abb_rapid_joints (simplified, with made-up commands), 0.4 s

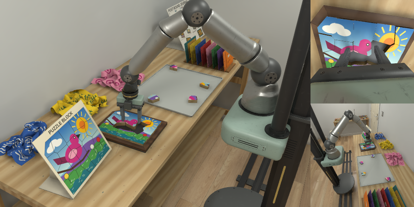R joints -34 46 -8 97 10 38 94, 522 256 842, 0 0 -100, -96 -28 0, 63. Torso joints 541. Base. Camera -132 1209 1651, 41 -74 -53, -87 -49 1
MoveAbsJ [-34.1,46.0,-8.4,97.2,9.6,37.5,94.4], v10, fine, tool0;
g_MoveTo 63.4;
Set_torso [541.1];
Set_base [0.0,0.0,0.0];

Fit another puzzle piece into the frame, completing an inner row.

MoveAbsJ [-31.0,40.6,-8.1,103.4,8.6,36.6,94.7], v150, fine, tool0;
